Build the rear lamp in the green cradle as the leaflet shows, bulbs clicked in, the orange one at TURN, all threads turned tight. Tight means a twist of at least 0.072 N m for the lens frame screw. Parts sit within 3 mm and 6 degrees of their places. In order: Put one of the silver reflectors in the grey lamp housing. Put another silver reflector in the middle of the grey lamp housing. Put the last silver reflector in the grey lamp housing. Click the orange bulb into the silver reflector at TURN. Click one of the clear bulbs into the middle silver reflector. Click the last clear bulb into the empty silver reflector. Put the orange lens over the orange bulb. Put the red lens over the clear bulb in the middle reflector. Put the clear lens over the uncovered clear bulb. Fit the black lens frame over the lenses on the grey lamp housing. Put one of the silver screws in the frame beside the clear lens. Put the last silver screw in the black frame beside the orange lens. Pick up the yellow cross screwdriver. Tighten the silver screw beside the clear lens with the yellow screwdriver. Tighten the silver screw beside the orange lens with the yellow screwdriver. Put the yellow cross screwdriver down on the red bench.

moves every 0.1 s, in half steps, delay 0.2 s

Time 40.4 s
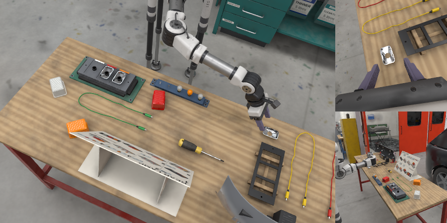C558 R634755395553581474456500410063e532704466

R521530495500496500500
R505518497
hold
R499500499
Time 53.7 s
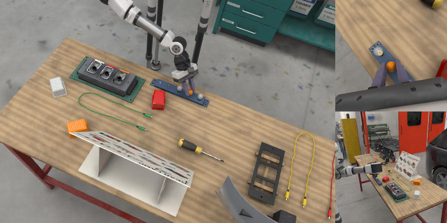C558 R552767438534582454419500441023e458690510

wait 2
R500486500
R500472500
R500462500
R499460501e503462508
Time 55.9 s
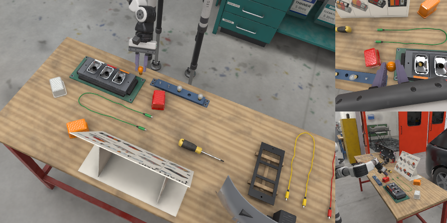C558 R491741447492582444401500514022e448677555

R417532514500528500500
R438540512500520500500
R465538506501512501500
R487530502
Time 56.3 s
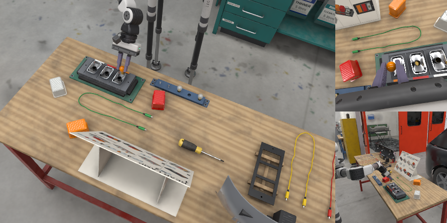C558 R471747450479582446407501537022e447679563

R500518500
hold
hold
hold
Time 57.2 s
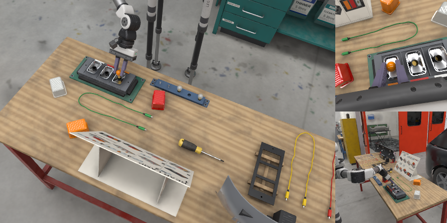C558 R468754451478582447408501540022e446685563

R500508500
hold
hold
hold
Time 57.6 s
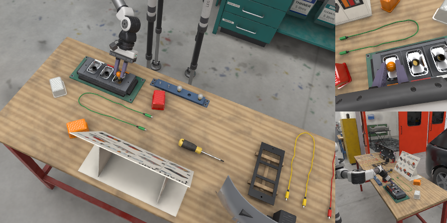C558 R468757451478582447408501540022e446687562

R500504500
R500510497
R500518497
R498520496
R498522496e498512493
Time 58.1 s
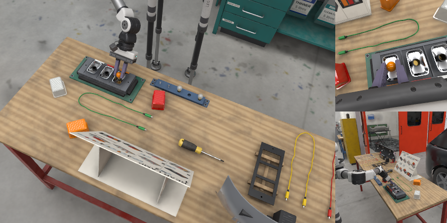C558 R468758451477582447408501540022e446687562

R498528496e498512493
R498524496e500510492
R500520497e498506496
R500510497e499500499
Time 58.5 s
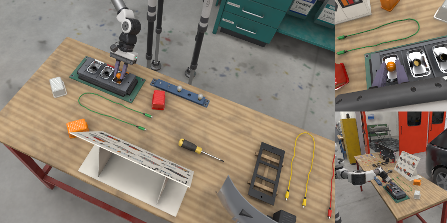C558 R468759451477581446408500540022e445689562

R500500500e500492503
R501494501501500499500
R501490501
R500490500
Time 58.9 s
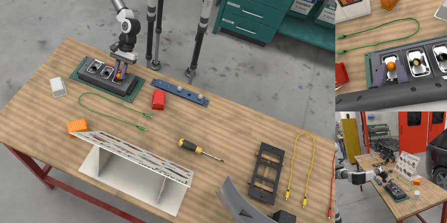C558 R468759451477582447408500540022e446688562

hold
R500496500
hold
hold
R500502500
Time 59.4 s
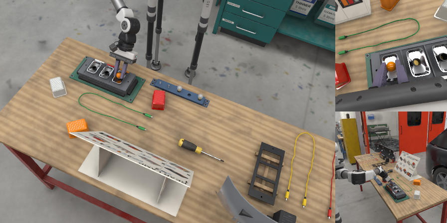C558 R468758451478582447408501540022e446687562

R500506500500500503512
hold
hold
hold
hold
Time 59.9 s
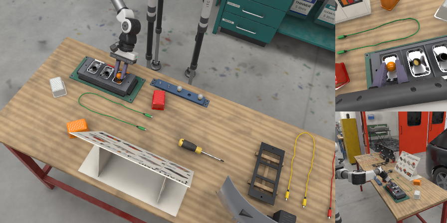C558 R468759451477582447408500540022e446688562

hold
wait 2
R500482500
R500464500
R500452503
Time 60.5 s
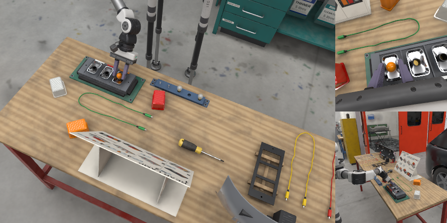C558 R468759451477582447408500540034e446688562

R501452501
R511468491
R524484479
R548490465e501486445
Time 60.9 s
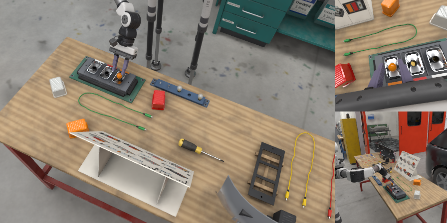C558 R468750451477582447408500540034e447682563

R567488455500500500512
R584488454
R591490461
R596494474
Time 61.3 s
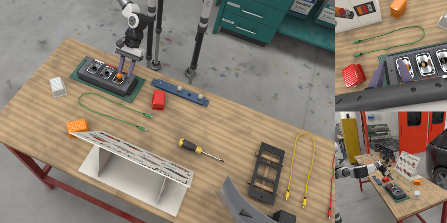C558 R478747444477582447408500540034e447680552

R598500483
R602504494e527492416
R604508504
R601510513
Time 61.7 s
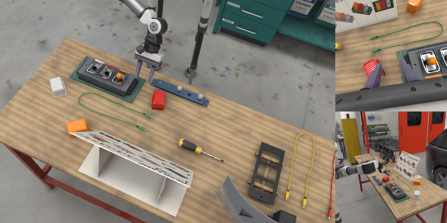C558 R499745438477582447408500540046e451679533

R600512520
R599514527
R595516529
R579524525e550506429
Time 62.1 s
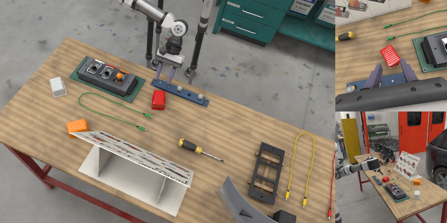C558 R521747440477582447408500540046e458679515

R559532518
R532532507
R510530498
R500518497
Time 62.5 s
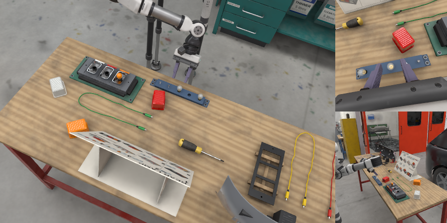C558 R538753446477582447408500540046e468681500

R499506499
hold
R500500500
R500502500501500501500
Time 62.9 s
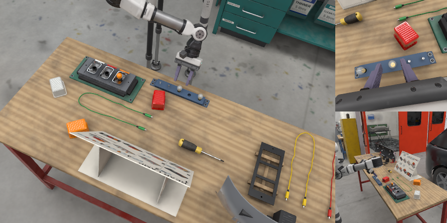C558 R540757445477582447408501540046e469683498

R500514497
R498528493500500500486
R498538490
R495538490
R497530492501500501500
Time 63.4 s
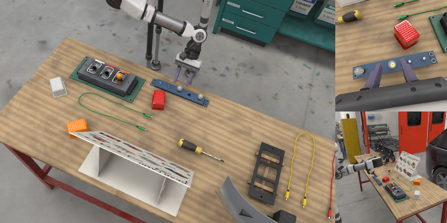C558 R539760445477582447408500540046e469685497

R498520496
hold
R500502500
R500500500500500500468
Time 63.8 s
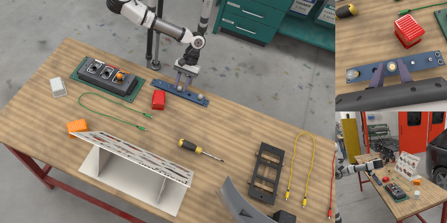C558 R539767443477582448408499540032e470689495

hold
hold
hold
hold
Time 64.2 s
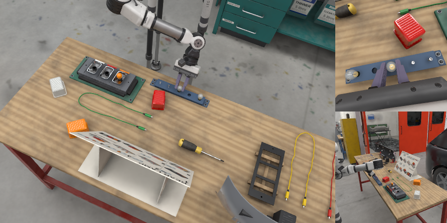C558 R539767443477582448408499540022e470689495

hold
R500486500
R500472500
R500462500
R497462500
R489468501
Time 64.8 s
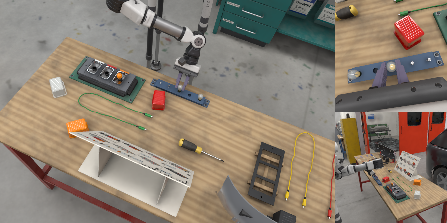C558 R539764443477582448408499540022e469688496

R478472504500502500500
R458464508500506500500
R438450512500506500500e462462566
R424444513500508500500e455456583
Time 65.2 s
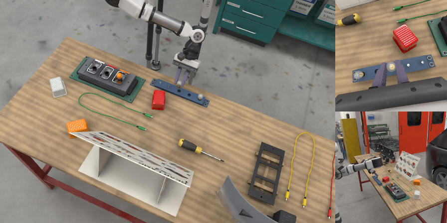C558 R536756443476582448409499540022e467683500

R419446513500508500500
R414450515500508500500
R412456515500508500500
R410462516500508500500
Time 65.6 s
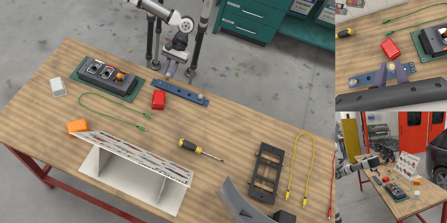C558 R521745446474582449411500545022e458675516

R409468515500508500500
R406476515500508500500
R403486515500508500500
R402496517500508500500
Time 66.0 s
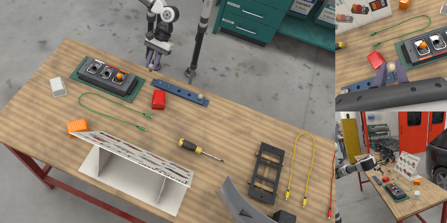C558 R502736449471582451414500550022e452673537

R405508517500508500500
R405518517500508500500
R407524516499508501500
R409534515500508500500e497520548
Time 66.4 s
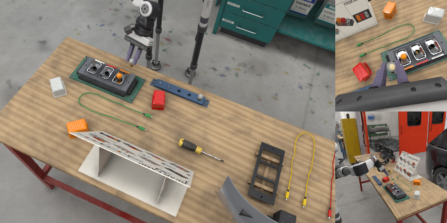C558 R478736453468582453417500556022e448677559

R413542516500508500500
R429548514500508500500
R448550510
R471544506
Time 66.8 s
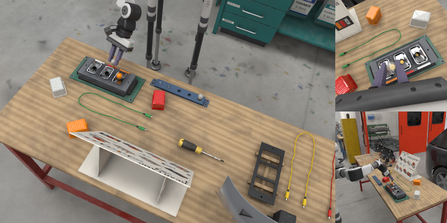C558 R460742456466582455420500560022e447681566

R490532502
R500516500
R501506499500502500500
hold
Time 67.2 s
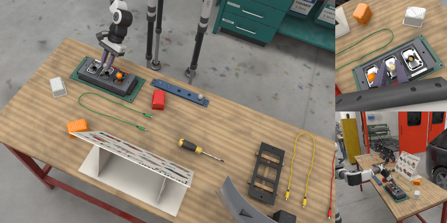C558 R453752458465582455421500562022e446687569

R500500500
hold
R500506500
R501514499500500503500
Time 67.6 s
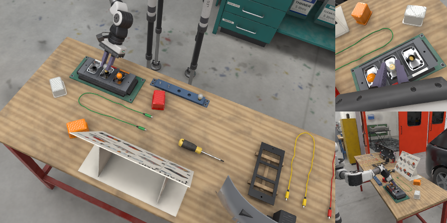C558 R453752458464582456422500563022e446687568

R501518499
R501516501
R500512500
R500508500
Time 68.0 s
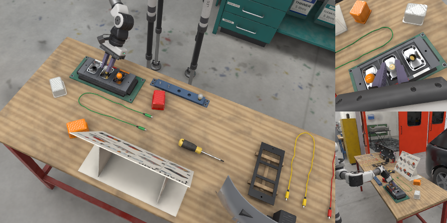C558 R453755457463582456422499563022e446689568

hold
hold
hold
R500504500
R499510499
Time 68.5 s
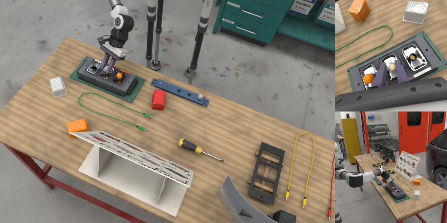C558 R453757458463582456422499563022e446690568

R497518497
R497522497
R497522497
R497528497
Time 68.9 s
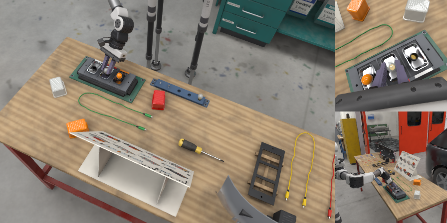C558 R453759457463582455422499562022e446691567

R497526497
R497520497
R499510499
R501500501
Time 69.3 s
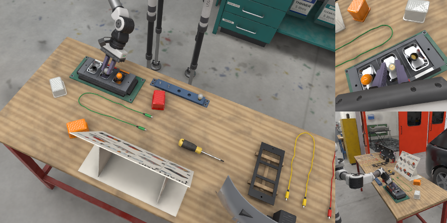C558 R453759457463581454422499562022e445692567

R501494501
R500490500e501484499
R500490500
hold
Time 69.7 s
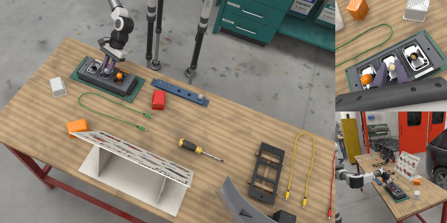C558 R453759457464582456422499563022e446691567

hold
hold
R500500500
R500506500500500500512
hold
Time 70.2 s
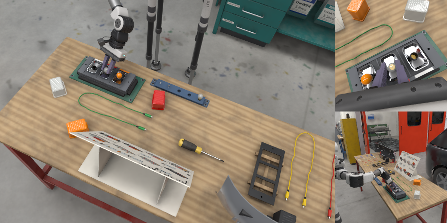C558 R453759457464582456422499563022e446690567

hold
hold
hold
hold
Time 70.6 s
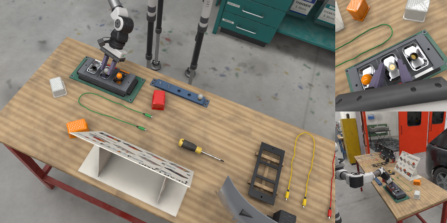C558 R453759457464582456422499563034e446691567

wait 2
R500482500
R500462500
R501452501
R503454500500498500500
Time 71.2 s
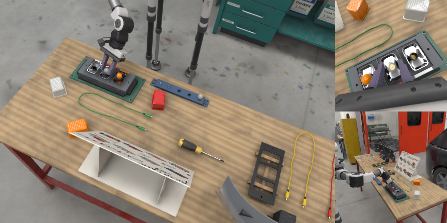C558 R453758457464582456422499563034e446690567

R513468498500496500500
R529484494500492500500
R555490487500486500500
R577488483500480500512
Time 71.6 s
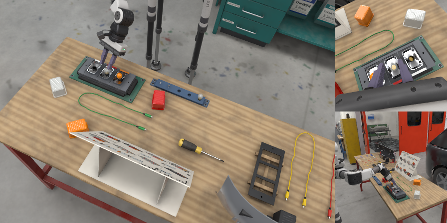C558 R454749457464582455421499561034e447685568

R595486481500476500500e499486465
R601486480500474500500e501484457
R602488479500474500500e500488452
R602490479500474497500
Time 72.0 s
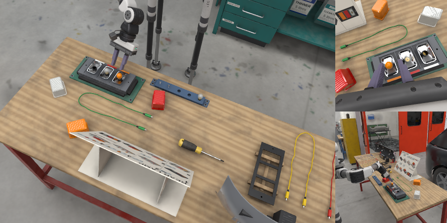C558 R470746454471582451413499550034e447683563

R604494477500474497500
R602496479500474500500
R604498480500474500500
R604500480500474500500e513496426
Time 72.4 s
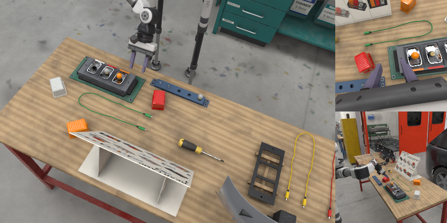C558 R492744449481582446405500532046e447681551

R604504480500474500500e517498421
R604506480500474500500e522500418
R604508480500474497500e525504421
R602510482500474497500e527512422
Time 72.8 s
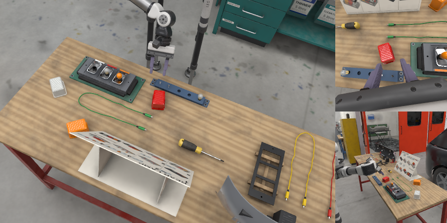C558 R518744445493582443401499511046e451681529

R602512482500474500500e534514417
R601514480500474500500e541512418
R601518480500474500500e544514421
R598522481499474499500e548518425
